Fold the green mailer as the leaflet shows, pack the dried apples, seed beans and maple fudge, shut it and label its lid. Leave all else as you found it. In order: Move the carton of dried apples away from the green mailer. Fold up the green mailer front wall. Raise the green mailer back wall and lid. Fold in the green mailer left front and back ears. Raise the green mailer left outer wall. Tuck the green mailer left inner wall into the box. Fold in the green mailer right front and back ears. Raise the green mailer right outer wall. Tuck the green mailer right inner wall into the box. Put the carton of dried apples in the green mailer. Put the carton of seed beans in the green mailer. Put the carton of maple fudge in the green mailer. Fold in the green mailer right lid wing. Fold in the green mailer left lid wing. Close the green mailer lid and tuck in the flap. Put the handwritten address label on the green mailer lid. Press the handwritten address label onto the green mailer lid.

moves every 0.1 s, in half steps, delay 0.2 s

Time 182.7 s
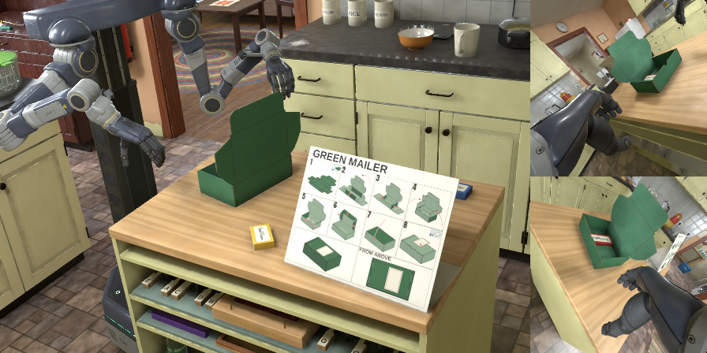C528 R398689642501600499600499493084t515497624i522596626m504596625r488596622l473596606e302665661 L492691751509591459480542589047t515484624i521423625m504422625r487422622l473420609e430707801

B514459546
B518451555
B520447560
B519448560
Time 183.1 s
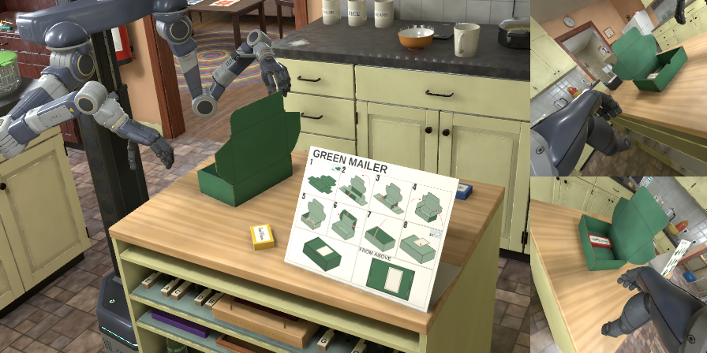C528 R406688634501600499600499504084t515497624i522596626m504596625r488596622l473596606e307665646 L487691753513591460471542586047t515484624i521423625m504422625r487422622l473420609e422707796

B516454553
B513464542
B508477527
hold
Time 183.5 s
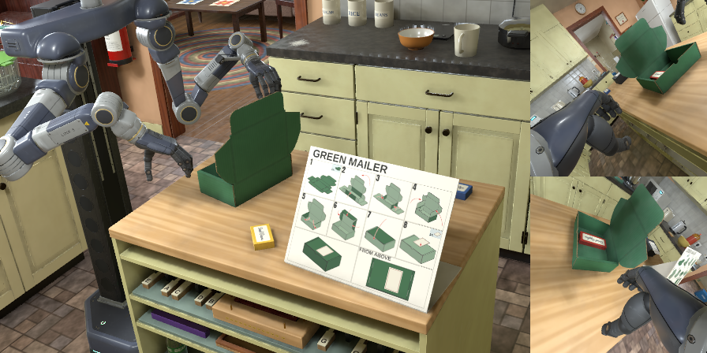C528 R420689620501600500598499521084t515497624i522596626m504596625r488596622l473596606e321665615 L480691751520591463457542580047t515484624i521423625m504422625r487422622l473420609e408707784

hold
R503496501 B500500500
R523496463500502500500
R547498419500504500500
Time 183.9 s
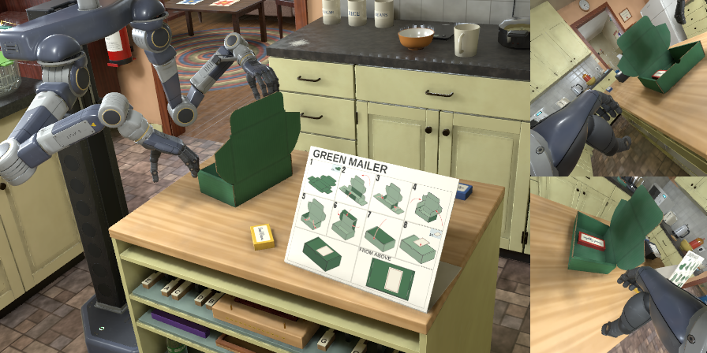C528 R423688619501600499597499524084t515497624i522596626m504596625r488596622l473596606e326665608 L479691752521591463454542578047t515484624i521423625m504422625r487422622l473420609e405707780

R558498406500504500500
R560494414500506500500e557472476
R564496429500506500500e565470479
R571500444498506501500e572476485
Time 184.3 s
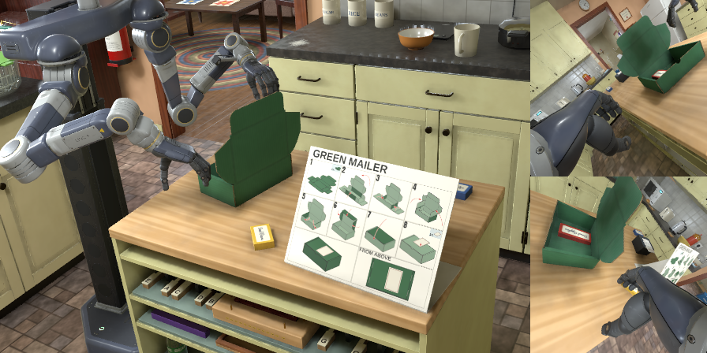C528 R433688603501600500598499522084t515497624i522596626m504596625r488596622l473596606e334663604 L479691751521591464454542578047t515484624i521423625m504422625r487422622l473420609e405707780

R581508461e582482491
R591514474497504499500e584482497
R598520488497506499500
R601524500497506499500
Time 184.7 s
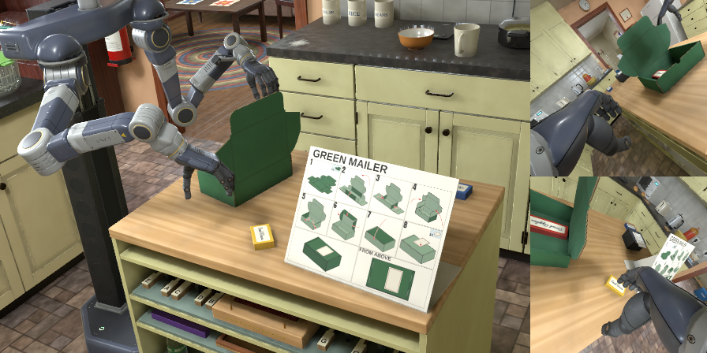C528 R453690591500600500598500518084t515497624i521596626m504596625r488596622l473596606e354656600 L479691752521591464454542578047t515484624i521423625m504422625r487422622l473420609e405707780

R595530505499506498500
R584540506
R559560504497502499500
R535574504497502499500e537520523
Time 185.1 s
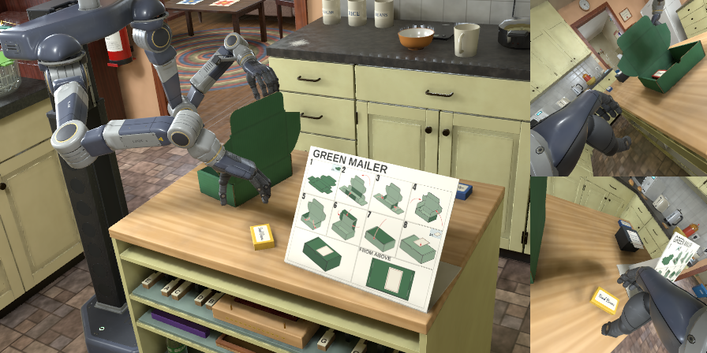C528 R471695590500600500599500514084t515497624i521596626m504596625r488596622l473596606e370655603 L479691752521591464454542578047t515484624i521423625m504422625r487422622l473420609e405707780

R512550503
R501516502
hold
hold
